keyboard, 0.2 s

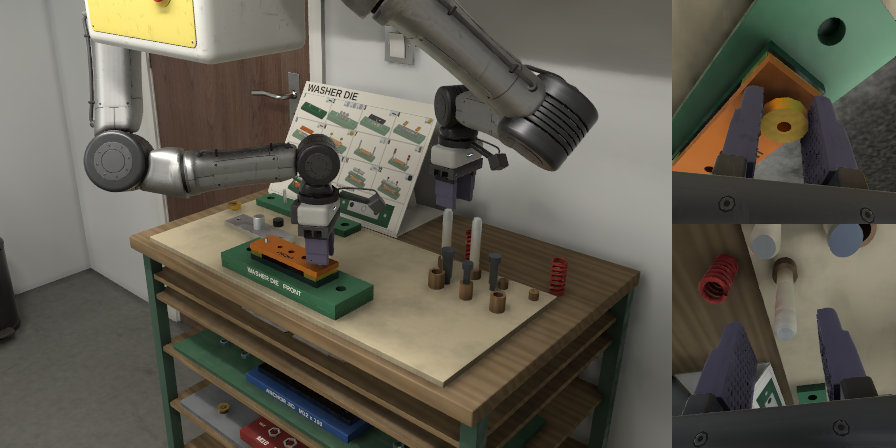R 216 473 1229, 0 100 0, -69 0 -72, 44. L -34 537 1126, 0 100 0, -22 0 -98, 29. Base. Camera 635, 0 39 92, 100 1 0

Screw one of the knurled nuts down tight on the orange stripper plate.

L> f2 e7 x9
